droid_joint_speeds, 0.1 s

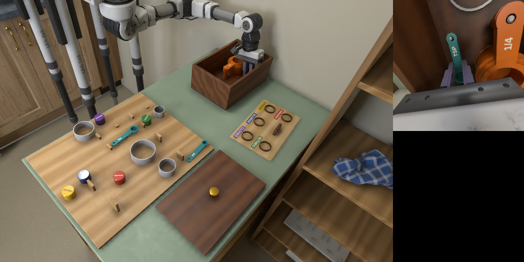R joints -91 83 81 102 93 88 85, 669 318 49, 20 -6 -98, -97 8 -21, 17. Torso joints 621. Base. Camera 1053 -613 770, -37 54 -76, 78 62 7

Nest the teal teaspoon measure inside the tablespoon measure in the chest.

[0.00, -0.01, 0.01, 0.00, 0.01, -0.01, 0.00, 0.87, 0.000, 0.000, 0.000, 0.00]
